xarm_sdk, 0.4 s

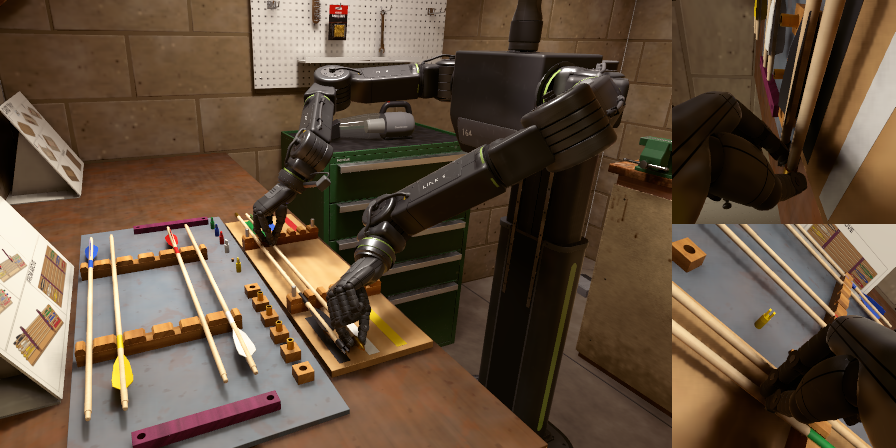R 609 -62 48, 1 0 -100, 100 1 1, 0, tips 12 36 105, 21 41 105, 5 44 106, -8 34 52, -18 33 47. L 602 311 38, 9 66 -74, -99 -1 -13, 0, tips 14 -32 104, 13 -50 105, 6 -37 58, -8 -34 51, -18 -34 46. Base. Camera 883 832 445, -40 -84 -36, -91 42 1
right.set_servo_cartesian([608.8, -62.3, 47.7, 179.7, -0.2, 90.6])
right.set_gripper_position(0)
right.move_thumb(11.5, 35.7, 104.8)
right.move_index(20.8, 40.8, 105.2)
right.move_middle(5.3, 43.6, 105.6)
right.move_ring(-8.1, 33.9, 51.9)
right.move_little(-18.0, 33.0, 47.3)
left.set_servo_cartesian([601.7, 310.8, 37.5, -170.4, 41.0, -83.2])
left.set_gripper_position(0)
left.move_thumb(13.6, -31.6, 104.2)
left.move_index(13.1, -50.5, 105.2)
left.move_middle(5.7, -36.5, 57.9)
left.move_ring(-7.9, -34.3, 51.4)
left.move_little(-17.9, -34.0, 46.2)
base.move(0.0, 0.0, 0.0)

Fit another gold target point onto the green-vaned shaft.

right.set_servo_cartesian([608.2, -63.1, 30.3, 180.3, 0.1, 90.7])
right.move_thumb(13.1, 44.9, 102.1)
right.move_index(18.1, 35.2, 103.3)
right.move_middle(4.9, 39.6, 104.2)
right.move_ring(-8.2, 34.0, 52.1)
right.move_little(-17.8, 33.0, 47.7)
left.set_servo_cartesian([602.7, 310.0, 35.8, -170.6, 41.0, -83.3])
left.set_gripper_position(27)
left.move_thumb(13.4, -29.5, 104.1)
left.move_index(13.0, -52.9, 105.3)
left.move_middle(5.7, -36.5, 57.8)
left.move_ring(-8.0, -34.5, 51.4)
left.move_little(-17.6, -33.5, 46.6)
base.move(0.1, 0.0, 0.0)
